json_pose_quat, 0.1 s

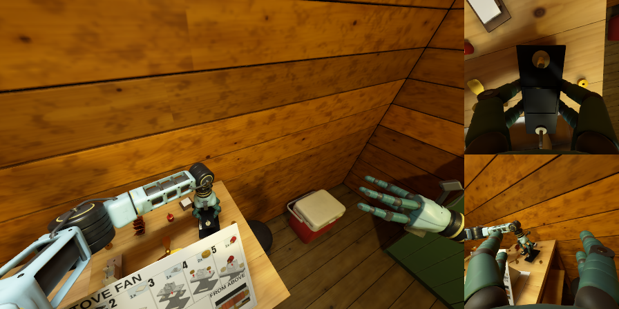R 438 -328 370, 60 80 -7, 73 -58 -37, 112, tips 19 -66 131, 19 66 131, -19 66 131, -19 -66 131. L 517 134 95, -1 0 -100, 26 -96 0, 32, tips 19 23 129, 19 -25 130, -19 -25 130, -19 24 130. Base. Camera 140 5 713, 78 5 -62, 7 -100 0
{"right": {"position": [0.438, -0.328, 0.370], "rotation": [0.415, -0.704, -0.200, -0.541], "gripper": 0.112, "thumb": [0.019, -0.066, 0.131], "index": [0.019, 0.066, 0.131], "middle": [-0.019, 0.066, 0.131], "ring": [-0.019, -0.066, 0.131]}, "left": {"position": [0.517, 0.134, 0.095], "rotation": [0.000, -0.991, -0.132, 0.006], "gripper": 0.032, "thumb": [0.019, 0.023, 0.129], "index": [0.019, -0.025, 0.130], "middle": [-0.019, -0.025, 0.130], "ring": [-0.019, 0.024, 0.130]}, "base": [0.000, 0.000, 0.000]}

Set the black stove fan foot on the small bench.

{"right": {"rotation": [0.415, -0.703, -0.200, -0.541]}, "left": {"position": [0.517, 0.134, 0.094], "rotation": [0.000, -0.991, -0.133, 0.005], "gripper": 0.017, "thumb": [0.018, -0.007, 0.115], "index": [0.019, 0.021, 0.101], "middle": [-0.019, 0.022, 0.101], "ring": [-0.019, -0.021, 0.101]}}
